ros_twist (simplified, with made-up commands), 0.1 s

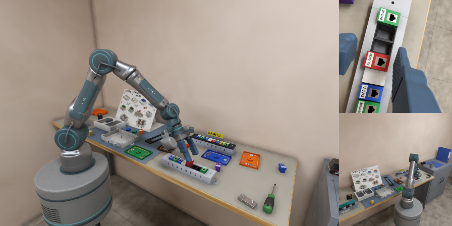R 179 -568 92, -15 -46 -87, -95 30 0, 53. Base. Camera -597 -756 597, 89 33 -32, 35 -94 0

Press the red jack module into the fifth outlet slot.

twist: {linear: {x: 0.009, y: 0.010, z: -0.018}, angular: {x: 1.04, y: -0.30, z: 0.01}}
gripper: {position: 0.053}
cmd_vel: {linear: {x: 0.000, y: 0.000}, angular: {z: 0.00}}
